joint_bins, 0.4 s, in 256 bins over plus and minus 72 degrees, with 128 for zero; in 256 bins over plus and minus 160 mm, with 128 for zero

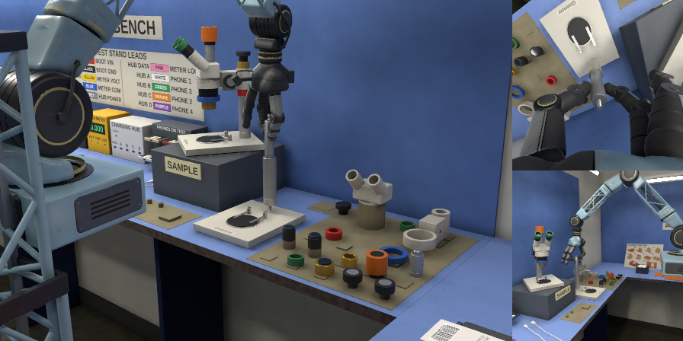R joints 5 35 7 98 -2 46 -52, 756 20 243, 3 5 -100, 58 82 6, 18, tips 0 -22 175, 30 96 176, 0 19 177, -30 95 176. Torso joints 625. Base. Camera -526 -855 599, 78 56 -29, 58 -82 -2

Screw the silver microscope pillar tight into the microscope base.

128 128 128 128 128 128 128 5 128 128 128 128 128 128 128 128 128 128 128 128 128 128 128 128
